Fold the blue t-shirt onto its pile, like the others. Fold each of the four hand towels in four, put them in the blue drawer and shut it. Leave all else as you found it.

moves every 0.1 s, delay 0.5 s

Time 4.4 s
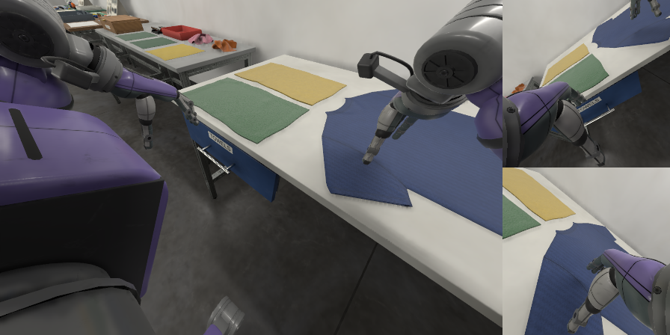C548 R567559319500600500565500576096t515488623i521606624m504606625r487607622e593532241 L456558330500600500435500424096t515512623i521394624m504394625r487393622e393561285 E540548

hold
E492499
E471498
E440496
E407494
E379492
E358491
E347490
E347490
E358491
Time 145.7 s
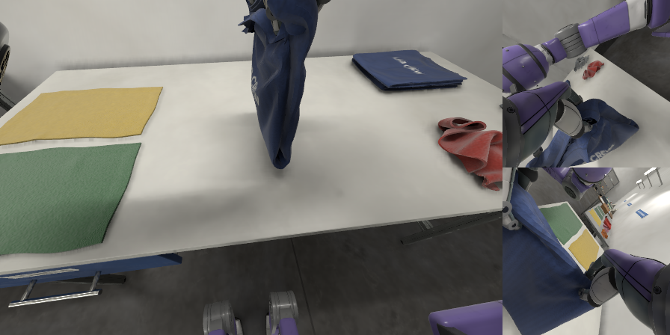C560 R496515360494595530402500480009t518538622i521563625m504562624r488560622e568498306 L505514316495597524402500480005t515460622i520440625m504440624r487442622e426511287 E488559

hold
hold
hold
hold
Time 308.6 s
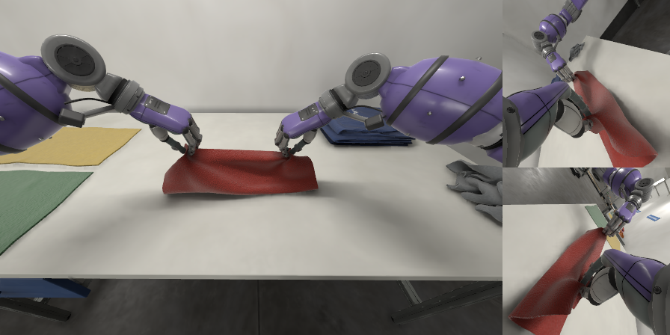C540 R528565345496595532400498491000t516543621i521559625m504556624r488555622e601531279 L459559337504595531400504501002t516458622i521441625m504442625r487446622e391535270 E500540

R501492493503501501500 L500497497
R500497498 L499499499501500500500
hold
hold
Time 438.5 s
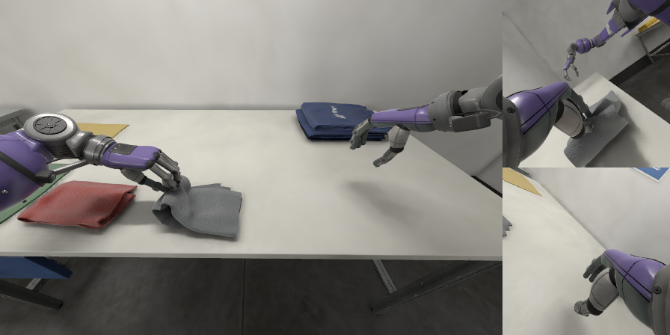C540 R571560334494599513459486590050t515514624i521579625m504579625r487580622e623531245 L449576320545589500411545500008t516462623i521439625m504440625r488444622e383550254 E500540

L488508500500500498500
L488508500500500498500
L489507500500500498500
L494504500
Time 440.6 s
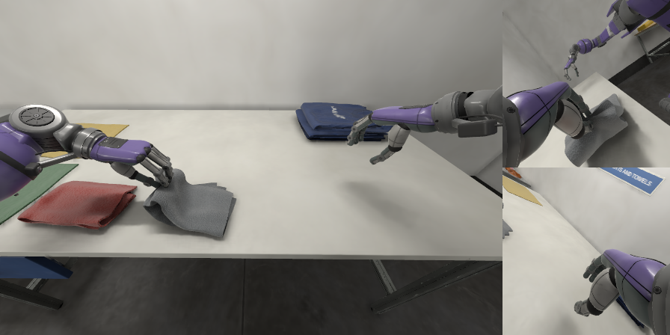C540 R569557335488597521456476586050t515514624i521579625m504579625r487580622e624532242 L448570320540591500409540501007t516462623i521440625m504440625r488445622e384546256 E500540

R498497501503499501500 L516478504500499503500t501484494
R497497501503500503500 L516478504500499504500
R493496501503503507500 L516478504500499504500
R490496501503508511500t500501500r500499500 L516478503500499504500m500505498
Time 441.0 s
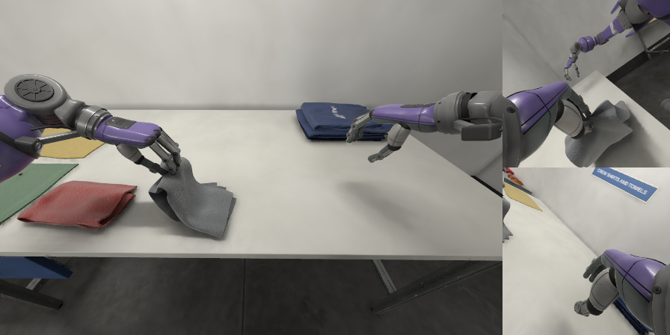C540 R567556335486595526455470584050t515514624i521579625m504579625r487580622e625532240 L455560322535594500406535499006t516462623i521440625m504441625r488445622e386543262 E500540

R489496501503510513500i500499500m500499500 L516479503500500504500
R489495502503511514500i500499500m500499500 L516479504500499504500r500501500e511485514
R488495502502511515500 L514480509500497502500
R487496501502510514500r500499500 L511481513500494500500
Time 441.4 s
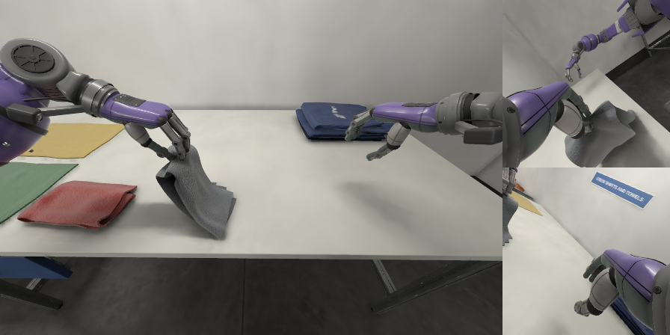C540 R566555335482594530455465582050t515514624i521579625m504579625r487580622e625532239 L462551323529596501404529498006t516461623i521440625m504441625r488445622e391539269 E500540

R487495501503510514500t500501500i500499500m500499500 L510482515501493499500
R487495502503510514500m500499500r500499500 L510483515501493499500
R487495502503511514500t500505500i500497500m500499500 L510483515500493499500
R488496502503511514500t500501500i500499500m500499500r500499500 L509483515500493499500
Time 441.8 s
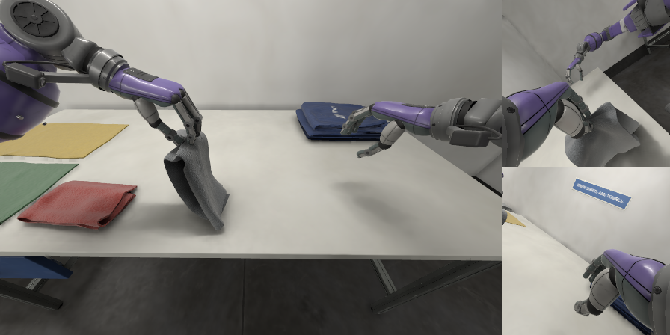C540 R561552336470588538475455586048t515515624i521579625m504579625r487579622e625532238 L468542325524597501403524496006t515462623i521441625m504441625r488445622e395534275 E500540

R488495501503511515500t500504500i500498500m500498500 L510482516501493499500
R487495501502510515500t500500499m500499500r500499500e497503510 L510482515501493499500i500511496
R487496502502510514500t500499500i500499500 L510482515501493499500
R487495502503511514500r500499500 L509482515501492499500
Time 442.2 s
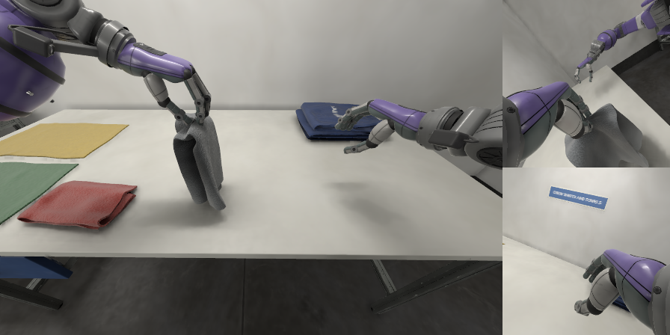C540 R555550337459579546498449586047t515516624i521578625m504578625r487578622e625534239 L473535331525597503404525487006t515461623i521441625m504441625r488446622e400530279 E500540

R487497500501510514500 L509483515500492499500
R487497500499509514500t500501500 L510483515500493499500
R488498500497508513500t500501500 L508486517501493500500
R488499500497508513500 L505490519501494500500i499511496
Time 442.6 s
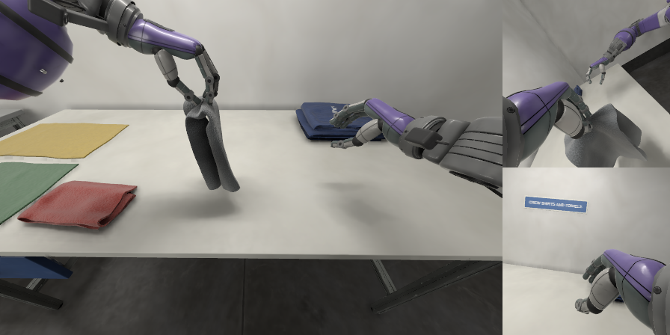C540 R550548338452569555519448583042t515519624i521576625m504576625r487577622e624536241 L477528337525597506406526479006t514461623i521441625m504441625r488446622e404527282 E500540

R488498499497508513500m500499500e490506520 L504491519501494499500
R488499500497508513500m500499500r500499500e490505520 L504491519501494499500e512489503
R487498499498508513500 L504491519501494499500
R487498499498508513500 L504490519501494499500t504484494
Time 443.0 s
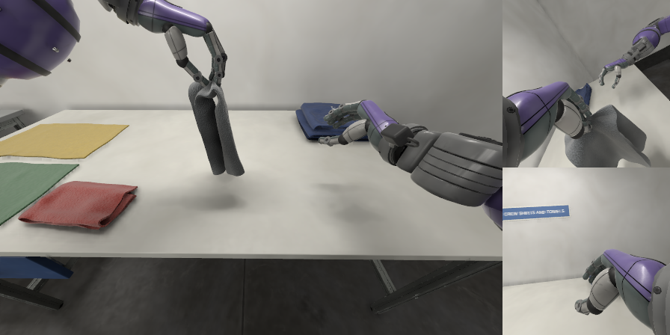C540 R544546339447557563544454577043t515518624i521576625m504576625r488577622e621540250 L481520345526596509409527468005t514461623i521441625m504441625r488446622e410521286 E500540

R487499500497508513500t500501500i500499500 L504492519500494499500
R488499500497508513500t500500501r500499500 L504491519501494500500
R488499500497508513500t500505500i500497500m500499500 L504492519501494500500
R487498499498508513500t500501500i500499500m500499500 L504491519501494499500m500506498
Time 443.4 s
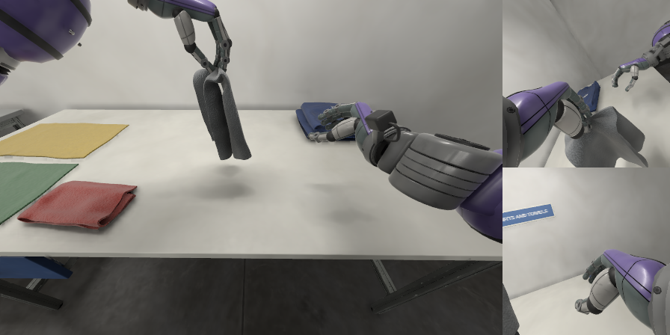C540 R539545339445550567559466574043t515518624i521576625m504576625r488577622e618542256 L483517352526596512412528461005t513461623i521442625m504441625r488446622e414517288 E500540

R487498500498508513500e481507521 L504491519501493499500
R488499500497507512500i500501500e481505519 L503492518501494499500
R492499500498505508500e487503513 L502494511501496500500
hold
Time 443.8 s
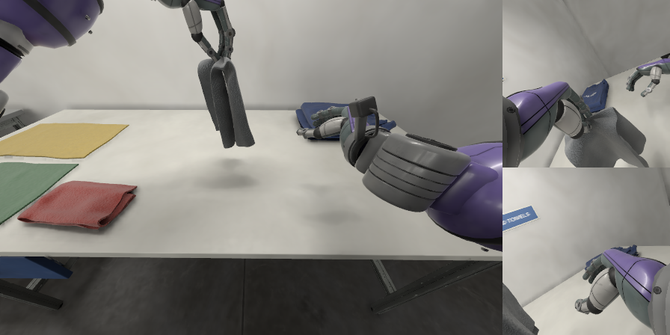C540 R534544339444542572572481567042t515518624i521575625m504575625r488576622e612546265 L484513360526596514416529454005t513461623i521442625m504441625r488446622e421513290 E500540

R499500500500500500500
R500500500 L500500500500500500500
hold
hold
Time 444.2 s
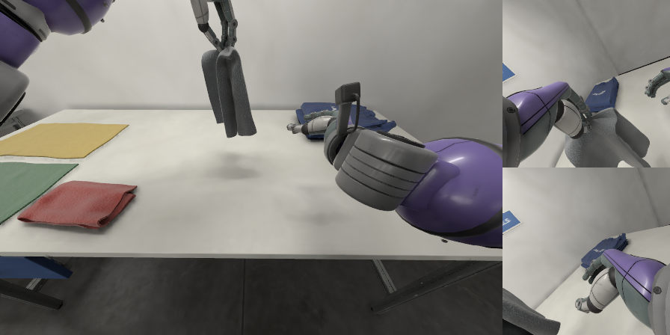C540 R528543339446533577582500558040t515520624i521574625m504574625r488575622e602550275 L486509369526595517422531446005t512461623i521442625m504441625r488446622e429509292 E500540

hold
hold
hold
hold
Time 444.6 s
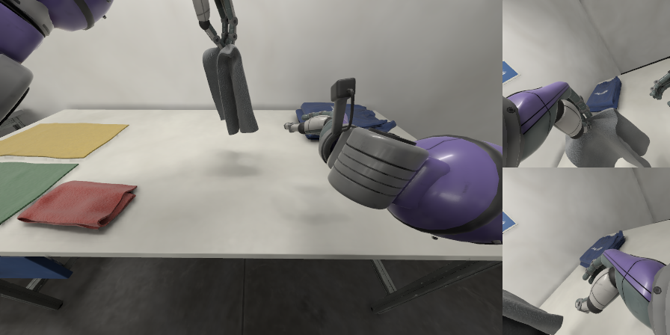C540 R528543339446533578582501557040t515520624i521574625m504574625r488575622e602550275 L486509370525595518422531446005t512461623i521442625m504441625r488446622e430509292 E500540

hold
hold
hold
hold
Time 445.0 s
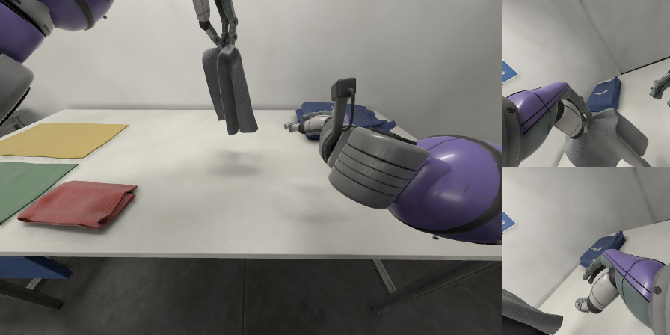C540 R528543339446533577582501557040t515520624i521574625m504574625r488575622e602550275 L486509369525595518422531446005t512461623i521442625m504441625r488446622e430509292 E500540

hold
hold
hold
hold
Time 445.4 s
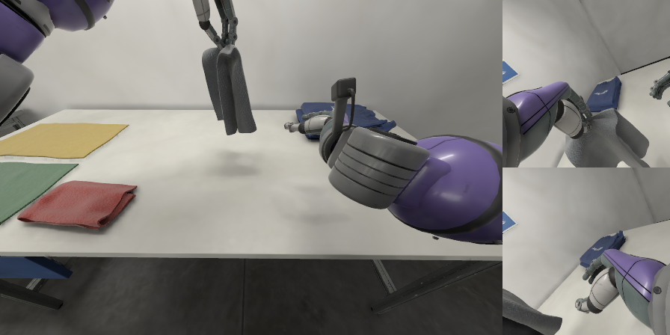C540 R528543339446533577582501557040t515520624i521574625m504574625r488575622e602550275 L486509369525595518422531446005t512461623i521442625m504441625r488446622e430509292 E500540

hold
hold
hold
hold
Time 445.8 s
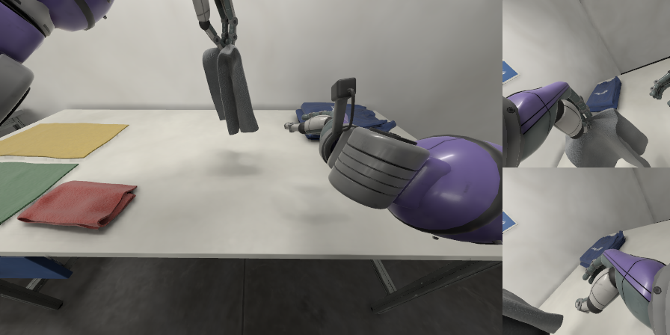C540 R528543339446533577582501557040t515520624i521574625m504574625r488575622e602550275 L486509369525595518422531446005t512461623i521442625m504441625r488446622e430509292 E500540

hold
hold
hold
hold
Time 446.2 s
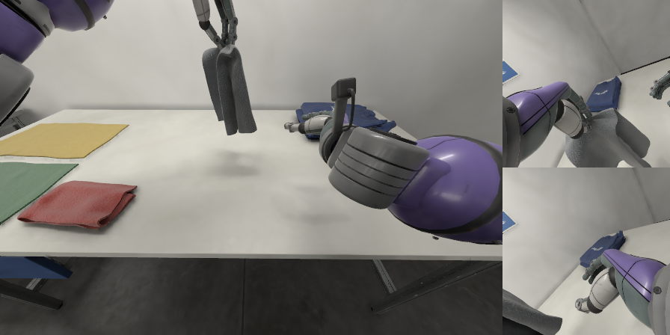C540 R528543339446533577582501557040t515520624i521574625m504574625r488575622e602550275 L486509369525595518422531446005t512461623i521442625m504441625r488446622e430509292 E500540

hold
hold
hold
hold
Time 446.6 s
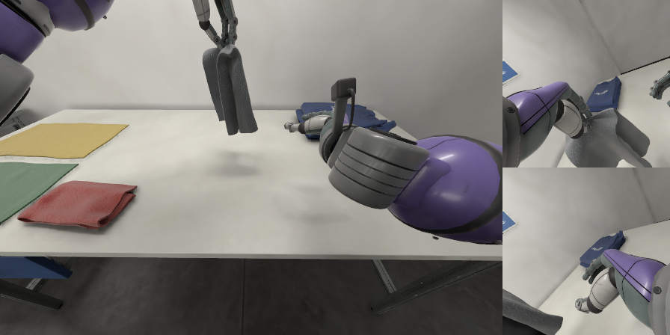C540 R528543339446533577582501557040t515520624i521574625m504574625r488575622e602550275 L486509369525595518422531446005t512461623i521442625m504441625r488446622e430509292 E500540

hold
hold
hold
hold
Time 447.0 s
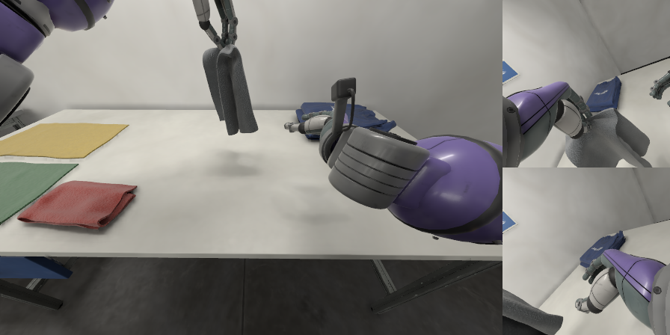C540 R528543339446533577582501557040t515520624i521574625m504574625r488575622e602550275 L486509369525595518422531446005t512461623i521442625m504441625r488446622e430509292 E500540

hold
hold
hold
hold
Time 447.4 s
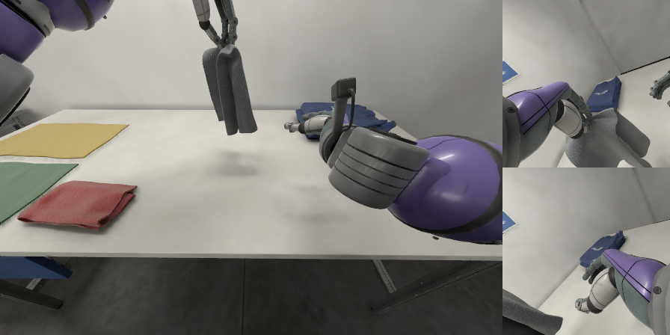C540 R528543339446533577582501557040t515520624i521574625m504574625r488575622e602550275 L486509369525595518422531446005t512461623i521442625m504441625r488446622e430509292 E500540

hold
hold
hold
hold
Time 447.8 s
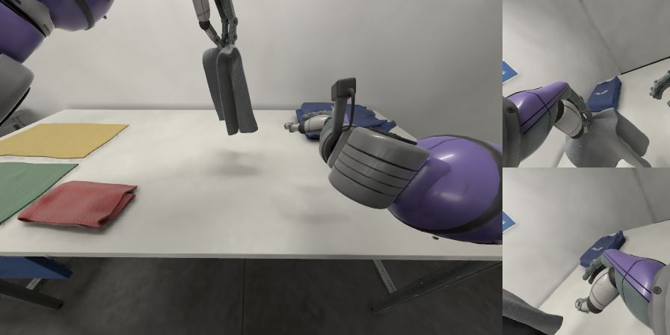C540 R528543339446533577582501557040t515520624i521574625m504574625r488575622e602550275 L486509369525595518422531446005t512461623i521442625m504441625r488446622e430509292 E500540

hold
R495501504501496500500t500498500i500502500m500502500r500502500
R491502508501493500500t500497500i500503500m500503500
R489502510501491500500t500496500i500504500m500504500r500504500
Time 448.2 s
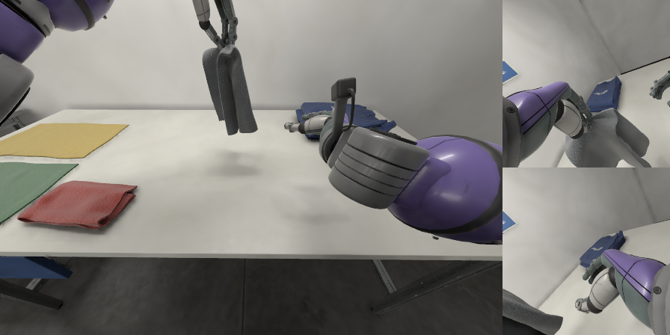C540 R528543339446533577582501557040t515520624i521574625m504574625r488575622e602550275 L486509369525595518422531446005t512461623i521442625m504441625r488446622e430509292 E500540

R489502511502491500500i500502500m500502500r500502500
R489502510502491500500t500496500i500503500m500503500r500504500
R489502510501491500500t500498500r500502500
R489502510501491501500t500496500i500504500m500504500r500504500
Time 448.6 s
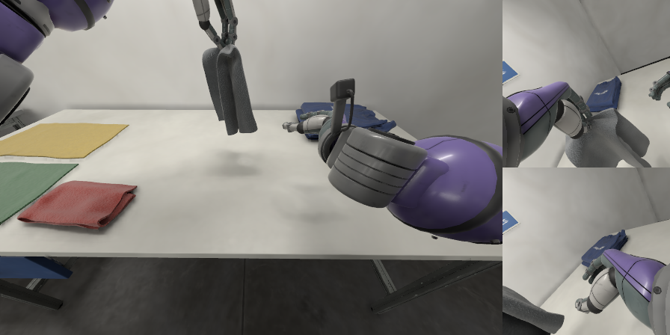C540 R526543341442532575579500561043t515518624i521576625m504576625r488576622e602550275 L486509369525595518422531446005t512461623i521442625m504441625r488446622e430509292 E500540

R489502510502491501500t500498500i500502500m500502500r500502500
R489502510502492500500t500495500i500504500m500504500r500504500
R489502511502491500500t500498500i500502500m500502500r500502500e500497501
R489502511501491500500t500495500i500505500m500505500r500505500
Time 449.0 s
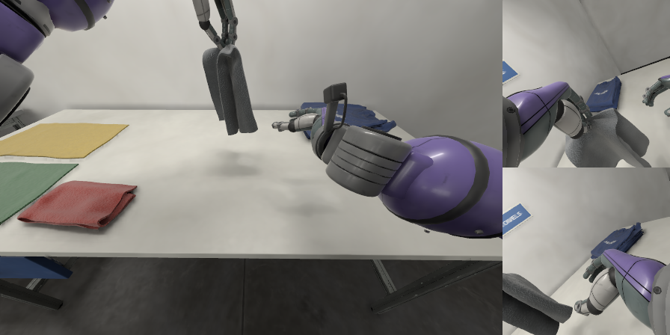C540 R520544345433531567570499571050t515514624i521579625m504579625r487580622e603551274 L486509369525595518422531446005t512461623i521442625m504441625r488446622e430509292 E500540

R489502511501492500500i500503500m500503500r500503500
R487503509501495500500
R487505509
R487505509
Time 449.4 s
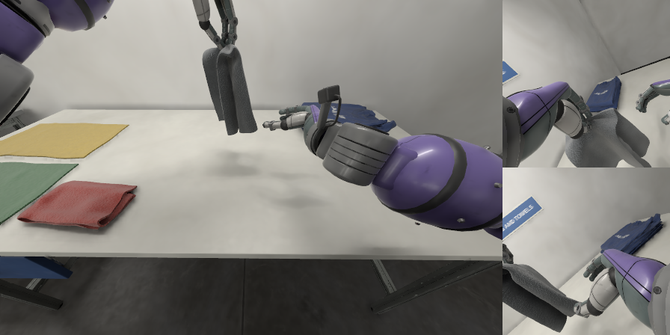C540 R515545349424529559561497580058t515510624i521583625m504583625r487584622e603551274 L486509369525595518422531446005t512461623i521442625m504441625r488446622e430509292 E500540

R486505509
R485505509
R486505509
R486505509e487501509
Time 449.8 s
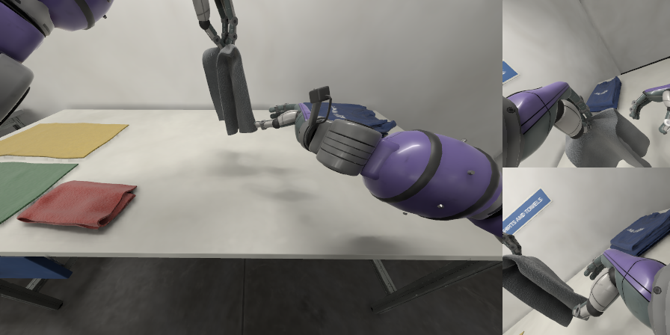C540 R510546353420528553554496584063t514507624i521586625m504586625r487586622e601551275 L486508369525595518422531446005t512461623i521442625m504441625r488446622e430509292 E500540

R488504508
R492502505
R497502502
hold
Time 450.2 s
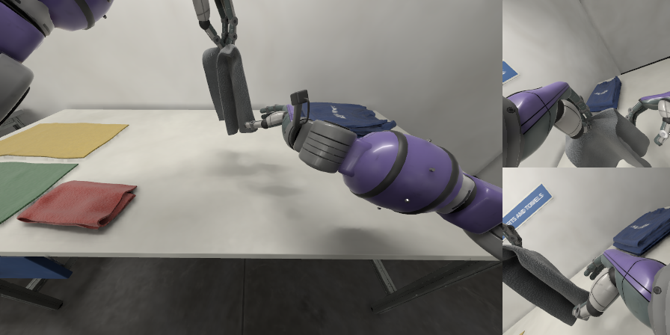C540 R503548357420528553554496584064t514507624i521586625m504586625r487586622e594555281 L486508369525595518422531446005t512461623i521442625m504441625r488446622e430509292 E500540

hold
hold
Rt501504500i500497500m500497500r500497500
Rt501505500m500499500
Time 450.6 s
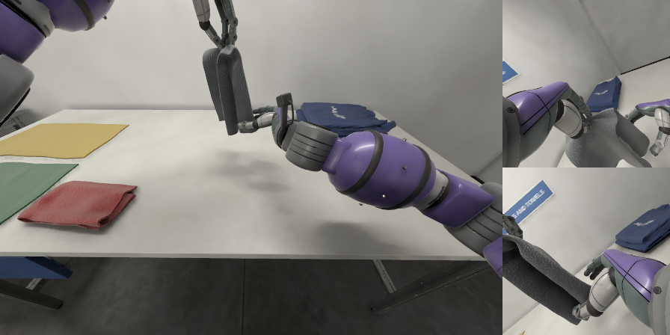C540 R500550359420528553554496584064t514507624i521586625m504586625r487586622e591555283 L486509370525595518422531446005t512461623i521442625m504441625r488446622e430509292 E500540

Rt500501500i500499500r500499500
Rt500502500i500498500m500499500r500499500
Rt500508500i500495500m500497500r500496500
Rt500503500i500497500r500497500
Rt500503500i500498500m500499500r500497500
Rt500509499i500494500m500496500
Rt500502500i500497500r500497500
Rt500502500i500497500m500495500r500496500
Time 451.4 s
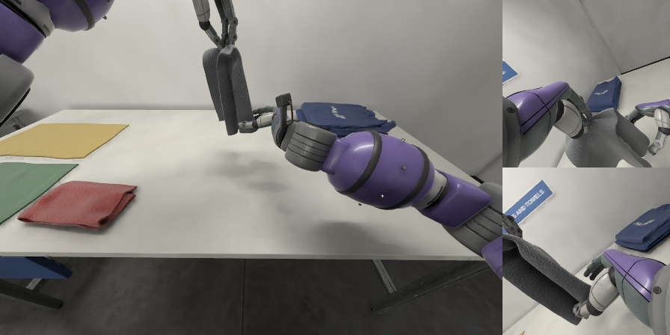C540 R500550359420528553554496584056t515512625i521582625m504584625r487583622e591555283 L486509370525595518422531446005t512461623i521442625m504441625r488446622e430509292 E500540

Rt500501500i500499500m500499500r500493500
Rt500506499i500496499m500499499r500494500
Rt500502500i500496500m500497500r500497500
Rt500501500m500495500r500498500
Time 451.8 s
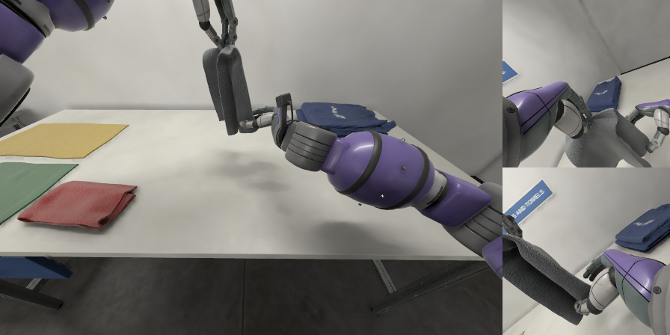C540 R500550359420528553554496584043t515520624i521576626m504580625r488580622e591555283 L486509370525595518422531446005t512461623i521442625m504441625r488446622e430509292 E500540

hold
Rt500501500i500499500m500501500r500497500
Rt500507499i500496499m500500499r500496500
Rt500502500i500496500m500497500
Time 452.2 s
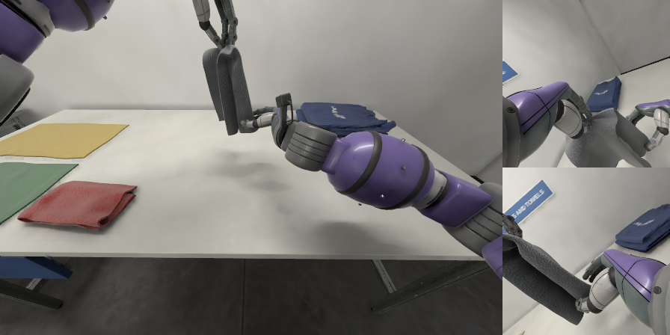C540 R500550359420528553554496584039t515522624i521574625m504578625r488574622e591555283 L486509370525595518422531446005t512461623i521442625m504441625r488446622e430509292 E500540

Rt500502500
Rm500496501
Rt500501500i500499500m500501500r500498500
Rt501509499i500495499m500498500r500496500
Rt501516497i500491498m500496499
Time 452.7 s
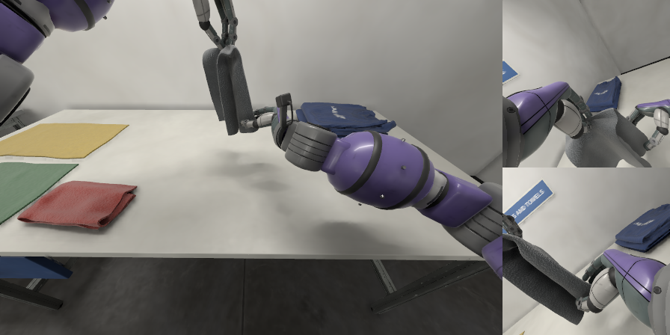C540 R500550359420528553554496584033t515525624i521570625m504574625r488570622e591555283 L486509370525595518422531446005t512461623i521442625m504441625r488446622e430509292 E500540

Rt501518495i500489497m500494498r500497500
Rt501515495i499491497m500494498r500497500
Ri499494499m500495499r500496500
hold
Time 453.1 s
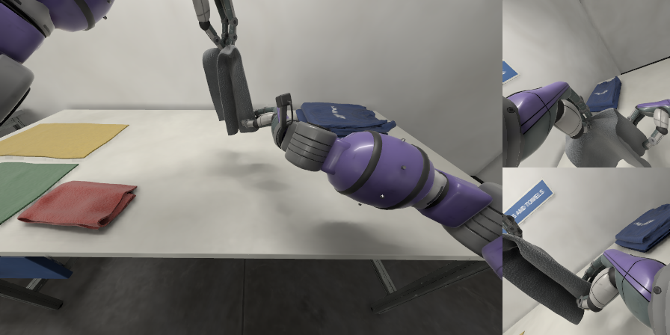C540 R500550359420528553554496584028t515527624i521567625m504571625r488567622e591555283 L486509370525595518422531446005t512461623i521442625m504441625r488446622e430509292 E500540

Rt501507498i500494499
Rt501508498i500493498m500498500r500498500
Rt501509497i500492498m500497500r500498500
Rt501510497r500497500
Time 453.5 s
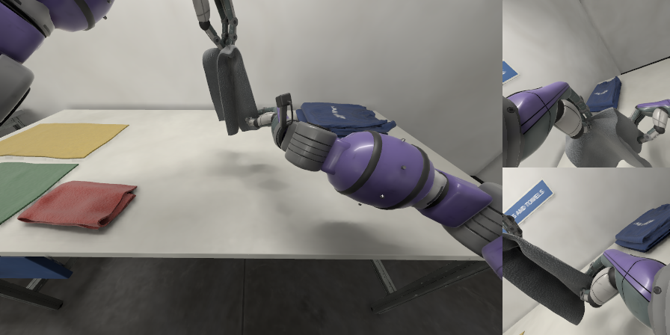C540 R500550359420528553554496584006t516540621i520559623m504564623r488563622e591555283 L486509370525595518422531446005t512461623i521442625m504441625r488446622e430509292 E500540

Ri500491497m500497499
Rt501511496i500491497m500497499r500498500
Rt501511496i500490497r500498500
Rm500497499
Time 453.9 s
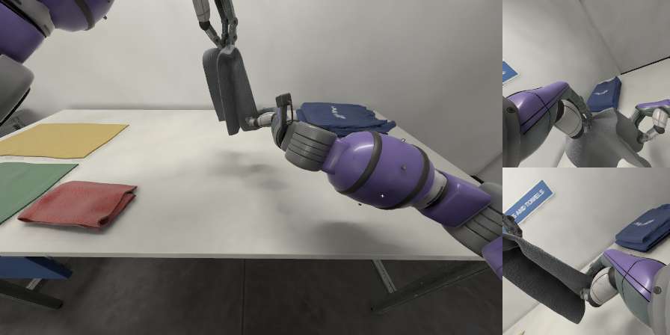C540 R500550359420528553554496584005t516541621i521559624m504562624r488560622e591555283 L486509370525595518422531446005t512461623i521442625m504441625r488446622e430509292 E500540

Rm500497499
Rt501512495r500498499
Ri499490496m500497499
hold
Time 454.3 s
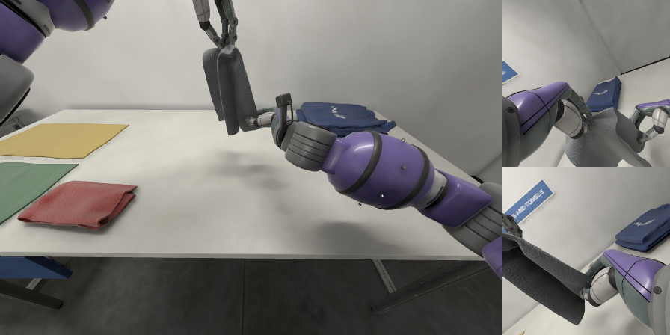C540 R500550359420528553554496584004t516541622i521559625m504561624r488558622e591555283 L486509370525595518422531446005t512461623i521442625m504441625r488446622e430509292 E500540

hold
R499498498502500495500 L496503498500502501500
R498497497503501490500 L491506496500505501500
R498496496504502487500 L488507496500506502500
R498497496504502487500 L487507497500506502500
R498497496504501487500t501512496 L488507496500506502500
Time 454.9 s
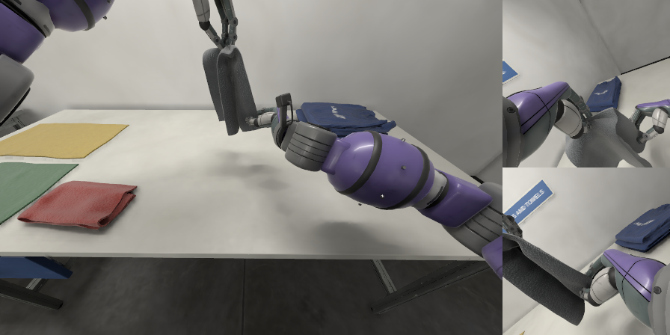C540 R500550359420528553554496584004t516541622i521559625m504560624r487556621e591555283 L486509370525595518422531446005t512461623i521442625m504441625r488446622e430509292 E500540

R497496496504501487500e496488506 L488508496500505502500t504483494
R497497496504502487500e496489506 L488507496500505502500
R497497496504502488500i499488496m501496499r500499500e495490506 L488507496499506502500r500501500
R497497496504501488500 L489507496499506502500i499511496
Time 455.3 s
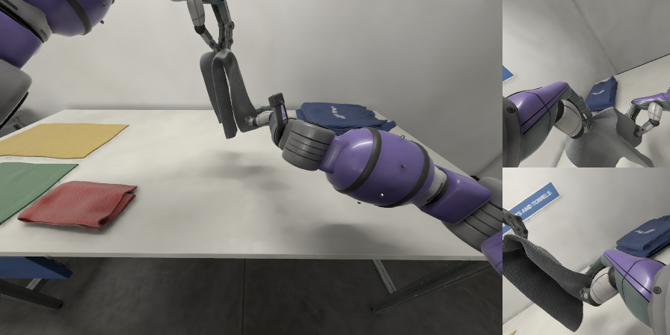C540 R500549359425535555554487583004t516541622i521559625m504560624r487556621e590553284 L483511368524596517418529450005t512461623i521442625m504441625r488446622e428510292 E500540

R497497496504501487500t500512495 L489508496500506502500
R497497496504502487500r500499500 L488508496500505502500m501506497
R497497496504502487500 L488507496500505502500
R498497496504502487500 L489507496500506502500
